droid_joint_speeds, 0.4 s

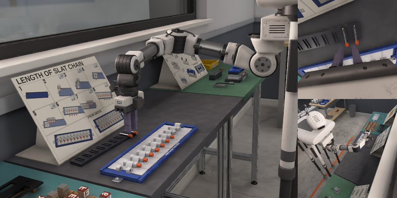R joints -4 104 -96 91 -76 84 98, 600 420 47, 1 0 -100, -7 -100 0, 24. Torso joints 617. Base. Camera -32 1382 477, 48 -83 -28, -87 -49 -5

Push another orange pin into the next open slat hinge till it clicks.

[0.00, -0.02, -0.02, 0.00, -0.02, -0.02, 0.00, 0.78, 0.000, 0.000, 0.000, 0.000]
